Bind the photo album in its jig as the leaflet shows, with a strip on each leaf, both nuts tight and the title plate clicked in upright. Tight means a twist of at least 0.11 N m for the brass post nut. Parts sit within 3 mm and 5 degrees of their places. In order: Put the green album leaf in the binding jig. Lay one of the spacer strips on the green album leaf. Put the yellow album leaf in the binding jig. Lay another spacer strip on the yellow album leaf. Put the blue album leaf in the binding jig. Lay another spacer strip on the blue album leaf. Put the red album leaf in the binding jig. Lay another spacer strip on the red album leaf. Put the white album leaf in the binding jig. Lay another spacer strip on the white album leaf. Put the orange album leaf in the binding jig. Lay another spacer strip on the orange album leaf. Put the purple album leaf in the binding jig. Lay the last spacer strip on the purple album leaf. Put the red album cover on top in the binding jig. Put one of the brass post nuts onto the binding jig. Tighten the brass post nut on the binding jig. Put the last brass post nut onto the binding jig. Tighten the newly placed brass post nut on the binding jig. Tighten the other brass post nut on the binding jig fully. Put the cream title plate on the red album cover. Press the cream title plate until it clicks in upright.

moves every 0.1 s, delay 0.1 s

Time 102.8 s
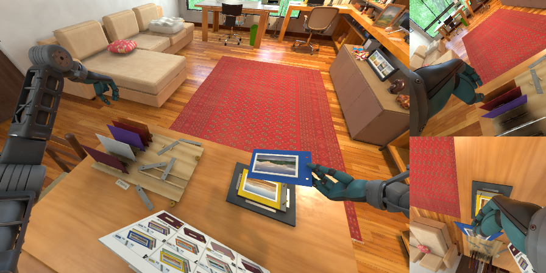C549 R582609312438513577514599494000t514539624i524550625m506553624r490543555e627585189 L402599389500600494464495407020t515471624i524436625m506435625r490460566e385591291

hold
hold
R500501500
R500504500
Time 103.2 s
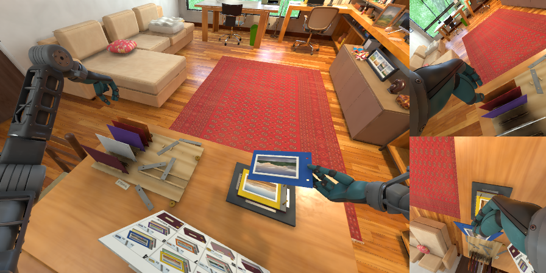C549 R583609312438514577514599494000t515539624i524550625m507553624r490543555e627585189 L402599389500600494464495407020t515471624i524436625m506435625r490460566e385591291

R500509500
R500518500
R500526500
R500535500
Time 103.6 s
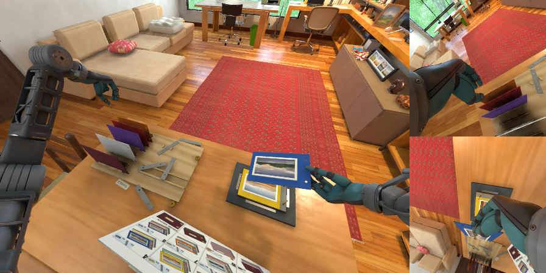C549 R583613312438514577514599494000t515539624i524550625m507553624r490543555e627586189 L402599389500600494464495407020t515471624i524436625m506435625r490460566e385591291

R500541500
R500542499
R499537499
R500528500
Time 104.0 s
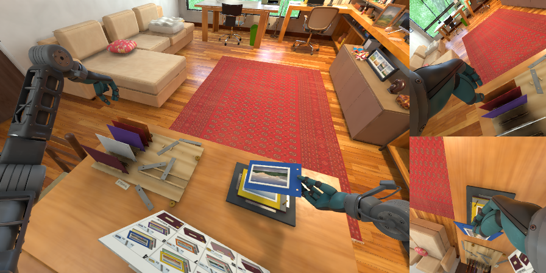C549 R583629312438513577514599494000t515539624i524550625m507553624r490543555e627591189 L402599389500600494464495407020t515471624i524436625m506435625r490460566e385591291

R500520500
R500512500e500499502
R500508500e500498502
Re500500501
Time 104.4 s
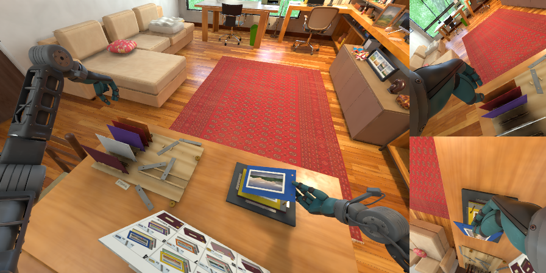C549 R582639312438513577514599494000t515539624i524550625m507553624r490543555e626593189 L402599389500600494464495407020t515471624i524436625m506435625r490460566e385591291

hold
hold
hold
R501502499499500500500
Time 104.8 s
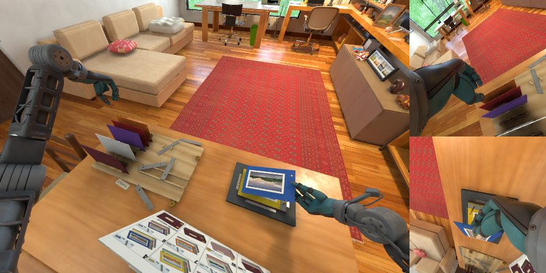C549 R583639312438513577514599494000t515539624i524550625m507553624r490543555e626593189 L402599389500600494464495407020t515471624i524436625m506435625r490460566e385591291

R502505498497500500500
R502509496496499499500
R502511496496499498500
R502513497496499497500
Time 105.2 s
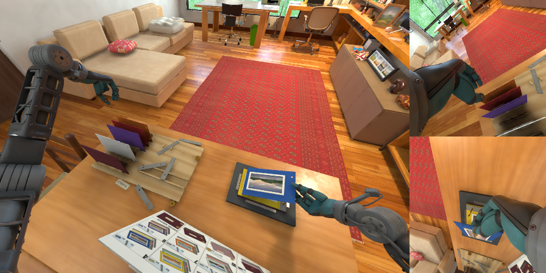C549 R583641311438516576515599491000t515539624i524550625m507553624r490543555e626593190 L402599389500600494464495407020t515471624i524436625m506435625r490460566e385591291

R501512499497500497500
R500508500498500498500
R500505500
R500502500500500499500
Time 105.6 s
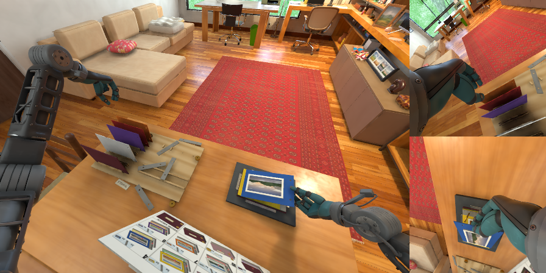C549 R584646310438522575518597487000t516539624i524550625m507552624r490543555e626594191 L402599389500600494464495407020t515471624i524436625m506435625r490460566e385591291

R500501500
hold
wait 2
R500501500
hold
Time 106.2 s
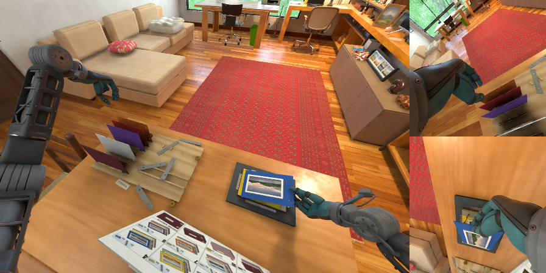C549 R584647310438523575519597487000t516539624i524550626m507552624r490543555e625594191 L402599389500600494464495407020t515471624i524436625m506435625r490460566e385591291

R499502501500501500500
R499503501
R499503501500501500500
R500504501
